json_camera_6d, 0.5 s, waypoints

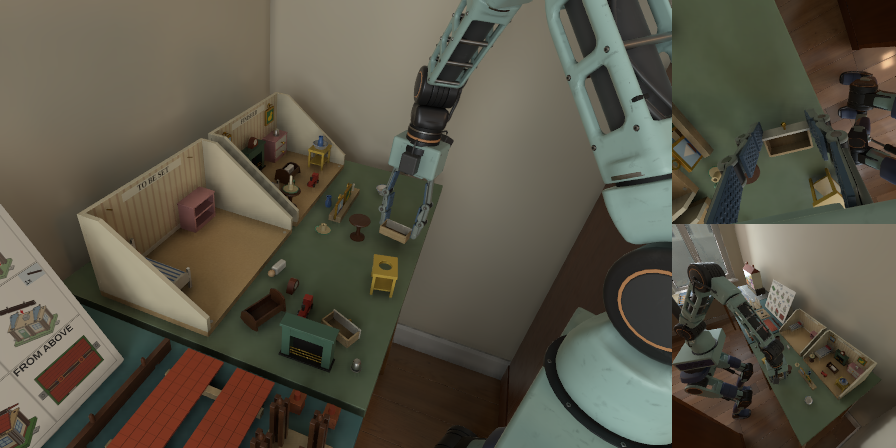R 136 -5 908, -14 84 52, 84 38 -39, 59. Base. Camera 557, 10 -81 -58
{"arm": {"position": [0.136, -0.005, 0.908], "rotation": [0.526, -0.382, 0.760, 0.838, 0.385, -0.387], "gripper": 0.059}, "base": [0.000, 0.000, 0.000]}

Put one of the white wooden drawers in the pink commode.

{"arm": {"position": [0.065, -0.012, 0.845], "rotation": [0.824, -0.177, 0.538, 0.532, 0.568, -0.628], "gripper": 0.055}, "base": [0.000, 0.000, 0.000]}
